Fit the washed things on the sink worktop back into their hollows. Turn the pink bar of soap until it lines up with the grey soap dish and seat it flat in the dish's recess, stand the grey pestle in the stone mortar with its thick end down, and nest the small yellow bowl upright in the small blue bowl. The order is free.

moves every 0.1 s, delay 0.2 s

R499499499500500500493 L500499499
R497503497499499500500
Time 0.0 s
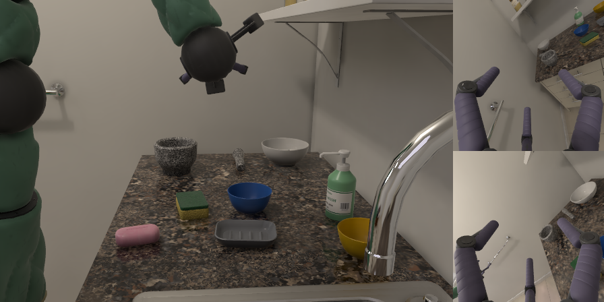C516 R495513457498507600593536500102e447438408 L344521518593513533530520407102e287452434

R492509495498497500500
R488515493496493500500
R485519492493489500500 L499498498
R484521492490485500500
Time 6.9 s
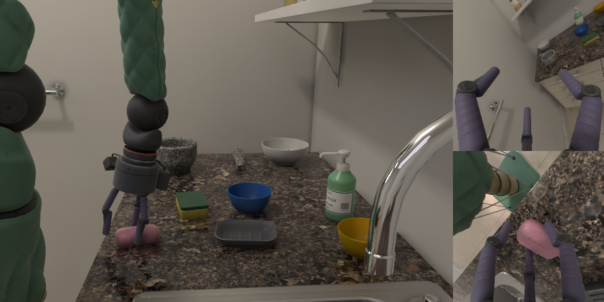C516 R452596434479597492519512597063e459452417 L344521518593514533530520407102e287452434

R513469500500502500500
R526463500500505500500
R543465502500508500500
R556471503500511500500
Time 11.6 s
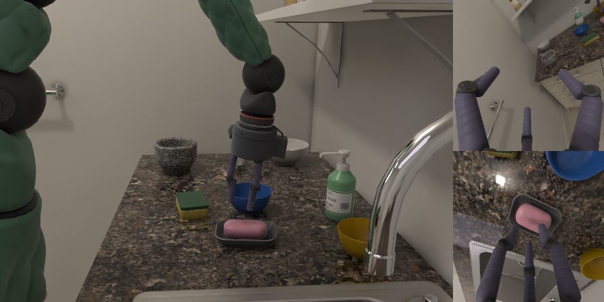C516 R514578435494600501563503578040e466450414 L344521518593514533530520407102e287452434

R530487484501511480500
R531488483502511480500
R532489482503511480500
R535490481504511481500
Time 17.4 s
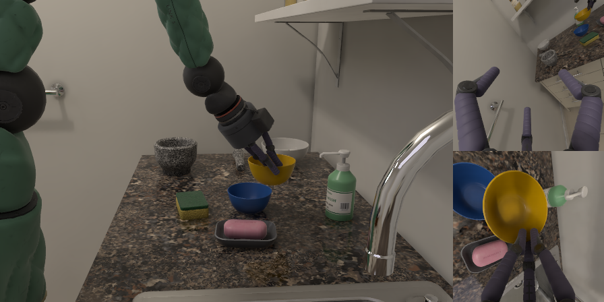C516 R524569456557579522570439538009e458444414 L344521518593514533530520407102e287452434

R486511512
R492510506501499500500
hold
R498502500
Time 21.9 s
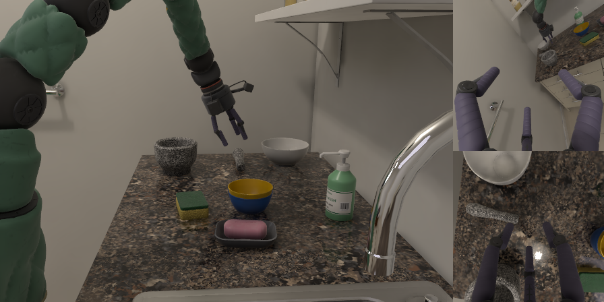C516 R508574538539591510566480428057e466469463 L344521518593514533530520407102e287452434

R501512527503510504500
R502512519502506502500
R502510512
R501506504501501500500
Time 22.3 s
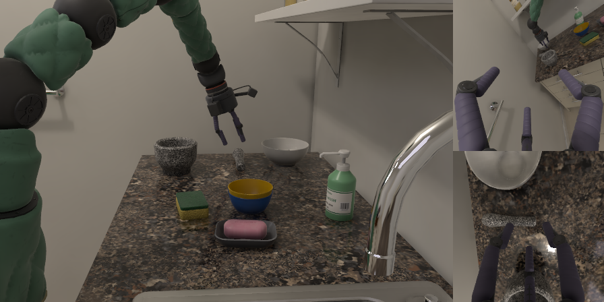C516 R509578548534594508556487418057e466477470 L344521518593514533530520407102e287452434

hold
hold
hold
hold
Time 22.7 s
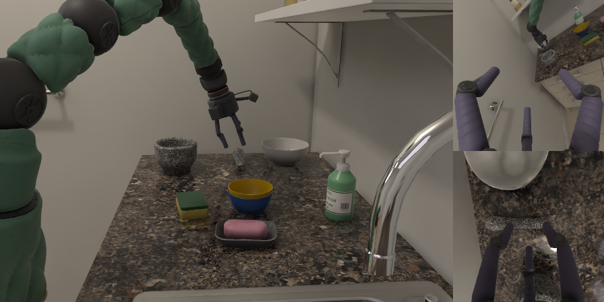C516 R509581551534594508553488416057e466481472 L344521518593514533530520407102e287452434

R501505499
R504512500
R506523499
R508529500
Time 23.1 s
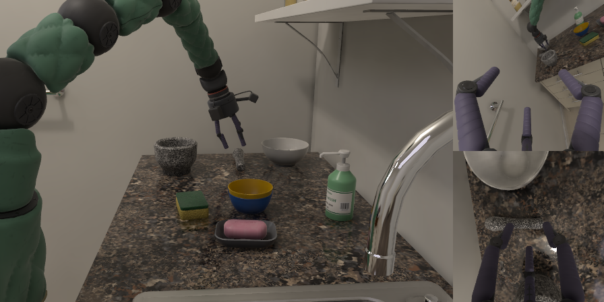C516 R510582551534594508553488416057e467481472 L344521518593514533530520407102e287452434

R507529499
R506525500
R504517500
R503512500
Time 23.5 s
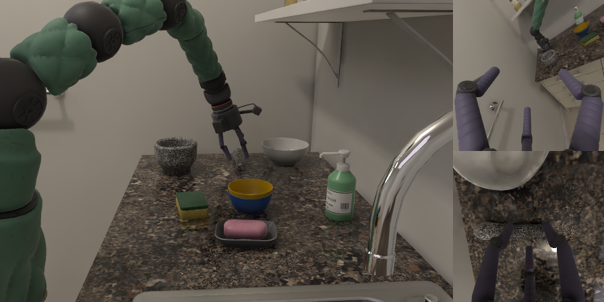C516 R513593551534594508553488416057e469489475 L344521518593514533530520407102e287452434

hold
hold
R500498499
hold
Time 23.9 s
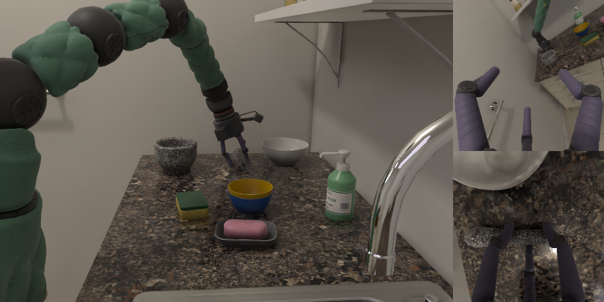C516 R514597552534594508553488416057e469492476 L344521518593514533530520407102e287452434

hold
hold
R499498499500500500468
hold
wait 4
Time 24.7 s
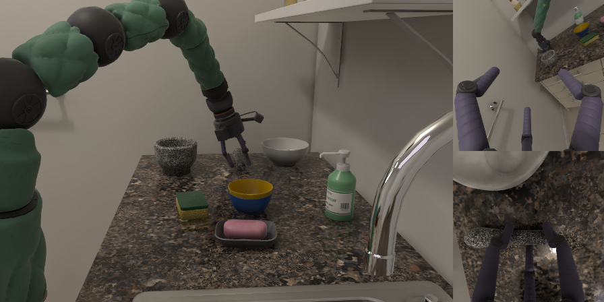C516 R514597552534594508553488416051e469492476 L344521518593514533530520407102e287452434

hold
hold
R499496499
R499489499
R499480499
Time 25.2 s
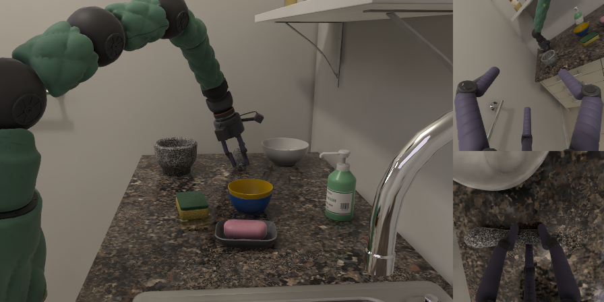C516 R514597552534594508553488416039e469492476 L344521518593514533530520407102e287452434

R498467499500496497500
R495461498500491495500
R493461498499485492500
R492467498498482490500
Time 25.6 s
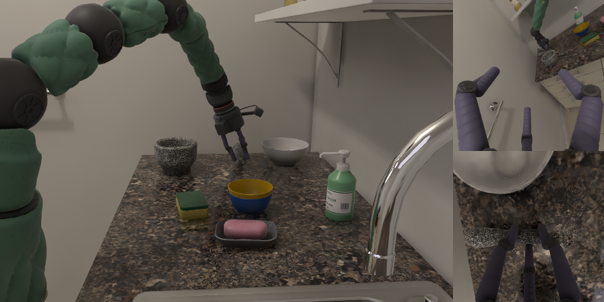C516 R514591552535593508555487418039e469489475 L344521518593514533530520407102e287452434

R491472498497481488500
R490476497497480488500
R489476498497480488500
R489476497497480488500
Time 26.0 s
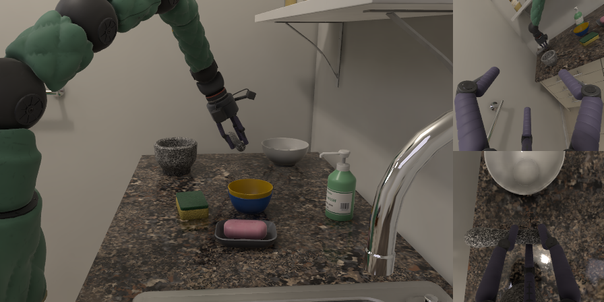C516 R511580551544589514569477431039e466479471 L344521518593514533530520407102e287452434

R488477497497481487500
R487477497497481487500
R486478497497482487500
R486478496496482487500
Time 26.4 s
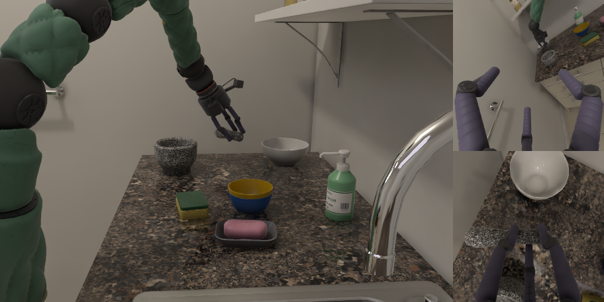C516 R507572551553582523579462453039e462471466 L344521518593514533530520407102e287452434

R485479496496482486500
R485479496496482486500
R485479497496482486500
R484479497496482485500
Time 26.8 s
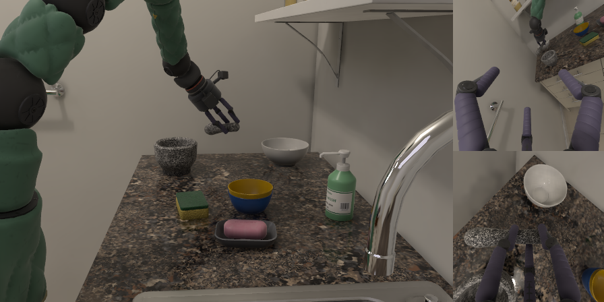C516 R502566550560574531580446473039e460465463 L344521518593514533530520407102e287452434

R484480496496482485500
R483480496496483485500
R482480496496483484500
R482480496496484484500
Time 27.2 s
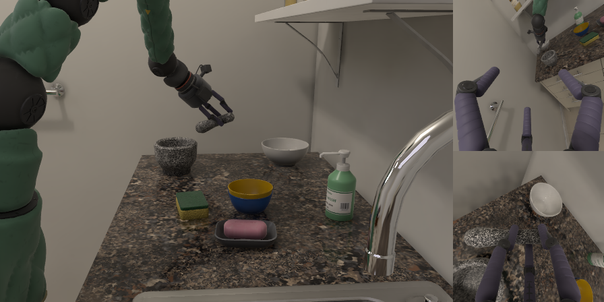C516 R498560549564565540574433490039e458462460 L344521518593514533530520407102e287452434

R482481496496484483500
R481481496496485483500
R481482496496485483500e496493499
R480482496496485483500e496493498
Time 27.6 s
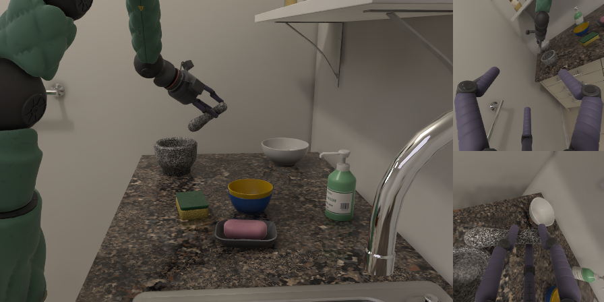C516 R492554548567555550560420507039e455459456 L344521518593514533530520407102e287452434

R480483496496485482500
R479483495496486482500
R479483494496487481500
R478484495497487481500
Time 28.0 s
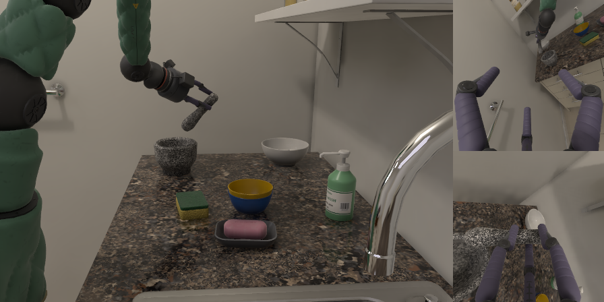C516 R485549547568543559539410521039e454456455 L344521518593514533530520407102e287452434

R478485495497487480500
R477486495497487480500
R476488495497488480500
R475489495498489480500
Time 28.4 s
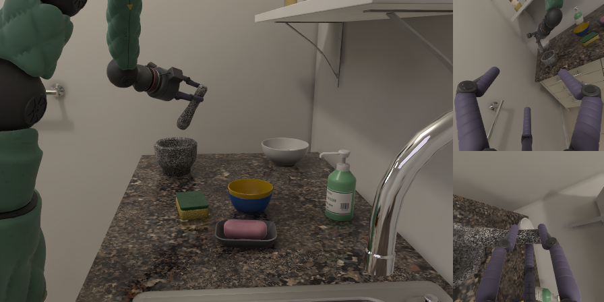C516 R478544546566531568514405529039e452455453 L344521518593514533530520407102e287452434

R475492494499489480500
R475495494499490480500
R477500494499491481500
R480504496499493483500
